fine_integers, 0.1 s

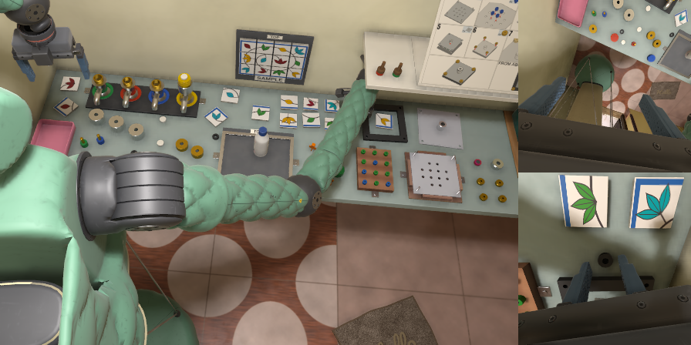R 634 -895 828, 0 0 -100, 100 7 0, 40. L 443 -37 1347, 0 0 -100, 0 -100 0, 110. Camera -302 -366 2200, 47 -10 -88, -11 -99 6
63354,-89545,82792,-21387,-22975,-67,4013,44277,-3740,134735,-31388,1,16,11000

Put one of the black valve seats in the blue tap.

63439,-89655,82948,-21437,-22960,-13,4013,44281,-3719,134724,-31403,-7,9,11000
